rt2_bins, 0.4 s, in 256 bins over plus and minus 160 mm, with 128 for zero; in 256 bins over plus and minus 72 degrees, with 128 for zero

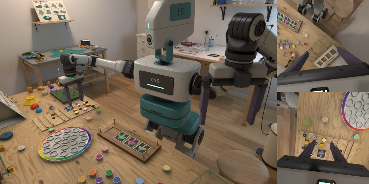R 339 -433 92, 0 1 -100, 100 -9 0, 65. L 383 394 298, 0 -1 -100, -59 81 -1, 128. Base. Camera 907 479 617, -71 -55 -43, -60 80 -3

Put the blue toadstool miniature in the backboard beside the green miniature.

0 124 64 111 128 128 127 126 128 128 128 128 128 128 0 128 128 128
